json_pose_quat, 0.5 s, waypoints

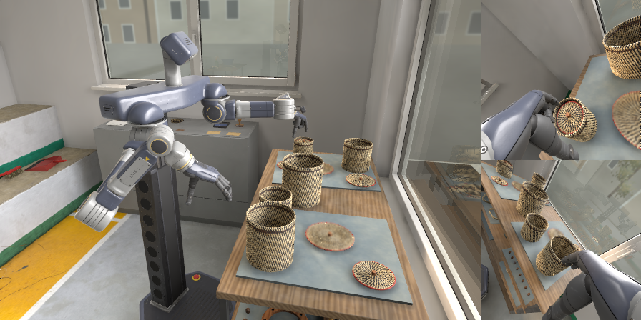R 360 -278 262, 2 2 -100, 71 70 3, 96, tips 15 -12 123, 21 106 124, 4 106 125, -13 107 122, -28 104 102. L 315 718 173, 2 6 -100, -35 -94 -6, 65, tips 15 7 124, 15 -102 124, 6 -43 74, -10 -40 66, -21 -40 59. Base. Camera 865 -992 752, -44 81 -39, 88 48 -1
{"right": {"position": [0.360, -0.278, 0.262], "rotation": [0.005, 0.384, 0.923, 0.015], "gripper": 0.096, "thumb": [0.015, -0.012, 0.123], "index": [0.021, 0.106, 0.124], "middle": [0.004, 0.106, 0.125], "ring": [-0.013, 0.107, 0.122], "little": [-0.028, 0.104, 0.102]}, "left": {"position": [0.315, 0.718, 0.173], "rotation": [0.029, -0.984, 0.176, -0.007], "gripper": 0.065, "thumb": [0.015, 0.007, 0.124], "index": [0.015, -0.102, 0.124], "middle": [0.006, -0.043, 0.074], "ring": [-0.010, -0.040, 0.066], "little": [-0.021, -0.040, 0.059]}, "base": [0.000, 0.000, 0.000]}

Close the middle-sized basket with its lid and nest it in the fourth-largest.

{"left": {"position": [0.311, 0.695, 0.163], "gripper": 0.057, "thumb": [0.015, 0.000, 0.125], "index": [0.015, -0.088, 0.124], "middle": [0.006, -0.043, 0.073]}}
